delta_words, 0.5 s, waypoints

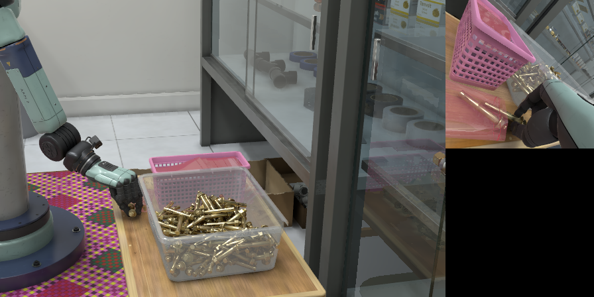R -204 689 1400, 32 94 -15, 90 -35 -27, 0, tips 15 38 124, 16 60 126, 7 45 63, -10 43 56, -22 42 51. Camera 706, 1 35 94, 100 -2 0

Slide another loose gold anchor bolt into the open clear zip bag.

R down 1 away 1 tipaway 0 open 10t501490501i499502499m500499509r500498508l501498506
